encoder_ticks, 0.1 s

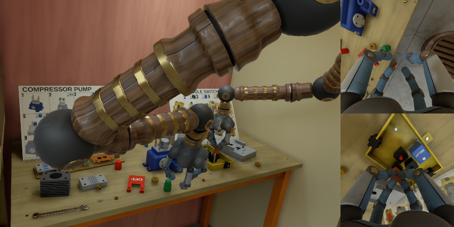R joints 69 61 -105 95 52 -80 49, 633 -425 77, 5 -11 -99, 97 -23 8, 22, tips 0 -19 177, 12 1 175, 0 23 178, -15 0 175. L joints 46 54 -120 125 -154 80 -34, 476 -2 109, 31 -19 -93, -56 -83 -2, 43, tips 0 31 178, 31 0 179, 0 -31 179, -31 0 179. Torso joints 618. Camera -85 634 601, 69 -66 -29, -66 -74 11
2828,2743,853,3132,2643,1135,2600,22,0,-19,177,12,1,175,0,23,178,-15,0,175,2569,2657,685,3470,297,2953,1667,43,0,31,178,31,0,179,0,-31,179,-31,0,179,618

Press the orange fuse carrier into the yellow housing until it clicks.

2830,2742,851,3131,2641,1137,2599,7,0,11,155,-10,3,160,-1,-26,135,9,5,159,2569,2657,685,3470,297,2953,1667,43,0,31,179,32,0,179,0,-32,179,-31,0,179,618
